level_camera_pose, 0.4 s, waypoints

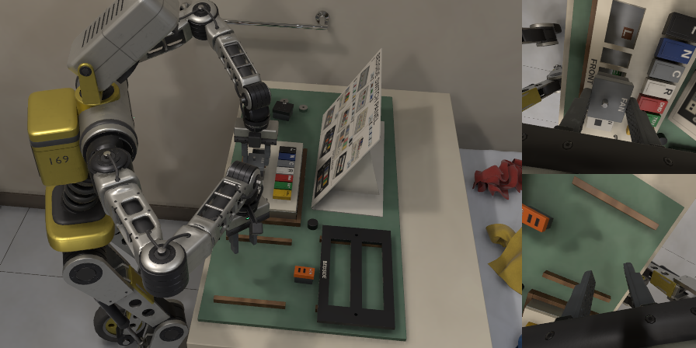R -30 1181 1060, 0 100 0, -83 0 -55, 40. L -3 1195 1374, 0 100 0, 99 0 -11, 47. Base. Camera 1311, 1 67 74, 100 -1 0
R493795515500600500417500445040 L499799594500600500599500489047 B500500500

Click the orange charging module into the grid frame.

L499803594500600500599500489037
